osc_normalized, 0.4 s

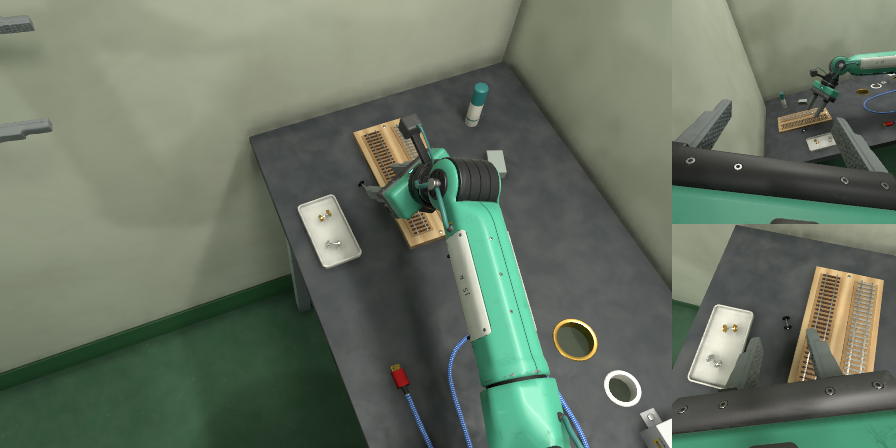R 706 -89 95, 33 59 -74, 92 -38 10, 48. L 479 274 396, 65 -75 -13, -72 -56 -40, 110. Camera 190 -235 880, 45 21 -87, 41 -91 0

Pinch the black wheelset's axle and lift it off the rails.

[0.135, 0.235, -0.242, 0.032, -0.004, 0.047, 0.46, 0.003, 0.002, -0.002, 0.000, 0.000, 0.000, -1.00]
